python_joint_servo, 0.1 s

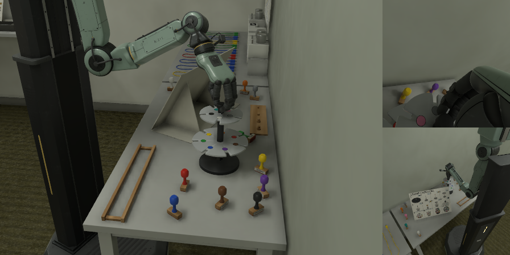R joints -23 -1 118 -27 -92 43, 523 101 227, 0 0 -100, 89 -45 0, 24, tips 20 35 148, 31 77 150, 9 79 150, -13 52 67. Torso joints 825. Base. Camera 1007 -879 728, -46 75 -47, 86 52 0
arm.servo_j([-0.403, -0.010, 2.065, -0.476, -1.602, 0.746])
arm.gripper.move(0.024)
arm.move_thumb(0.020, 0.035, 0.148)
arm.move_index(0.031, 0.077, 0.150)
arm.move_middle(0.009, 0.079, 0.150)
arm.move_ring(-0.013, 0.052, 0.067)
torso.move(0.825)
base.move(0.000, 0.000, 0.000)

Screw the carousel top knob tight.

arm.servo_j([-0.471, 0.071, 1.970, -0.626, -1.786, 1.057])
arm.gripper.move(0.009)
arm.move_thumb(0.021, 0.046, 0.146)
arm.move_index(0.030, 0.072, 0.148)
arm.move_middle(0.008, 0.073, 0.148)
